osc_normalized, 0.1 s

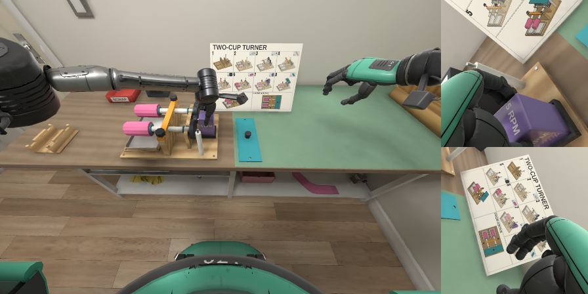R 521 -353 243, 41 -6 -91, 68 69 26, 41, tips 15 19 124, 24 75 126, 6 75 126, -10 40 66, -22 39 60. L 582 54 105, 1 21 -98, -100 4 0, 44, tips 15 -16 124, 24 -76 125, 6 -76 125, -10 -42 56, -22 -41 51. Base. Head 0 46. Camera 123 0 494, 62 0 -78, 0 -100 0

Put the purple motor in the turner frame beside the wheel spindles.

[0.000, 0.000, 0.000, 0.000, 0.000, 0.000, 0.15, 0.000, 0.000, 0.000, 0.000, 0.000, 0.000, 0.000, 0.000, 0.000, 0.000, 0.000, 0.000, 0.000, 0.000, 0.000, 0.000, 0.000, -0.003, 0.000, 0.000, 0.000, 0.39, -0.004, 0.044, 0.013, 0.000, -0.026, 0.003, 0.005, -0.026, 0.008, 0.002, -0.007, -0.001, 0.000, 0.000, 0.000, 0.000, 0.000, 0.000, 0.000, 0.000]
